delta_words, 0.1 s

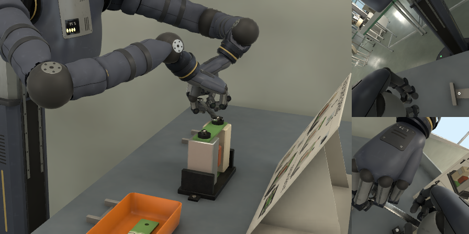R 100 447 1372, 7 99 14, 96 -10 25, 10, tips 18 29 106, 18 64 108, 7 44 74, -10 40 66, -21 39 59. L 87 448 1458, 1 99 -15, 99 1 15, 8, tips 15 -36 124, 24 -59 126, 7 -59 126, -10 -40 66, -22 -39 60. Base. Camera 585, 1 32 95, 100 -3 0

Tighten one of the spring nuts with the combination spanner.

R down 1 ccw 1 open 1t500500500i500500500m500500500r500500500l500500500 L left 1 near 1 tipaway 1 ccw 2 close 5t500500500i499505498m500505498l500500500 B500500500
